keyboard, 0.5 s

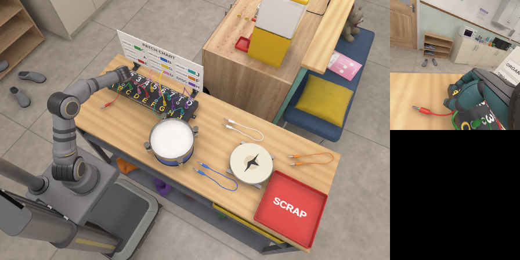R -446 1109 819, -38 91 -16, -38 0 92, 13, tips 13 21 104, 13 57 105, 5 36 62. Base. Camera 1259, 0 89 45, 100 0 0

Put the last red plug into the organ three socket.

> a3 f74 w2 k1 q10 j2
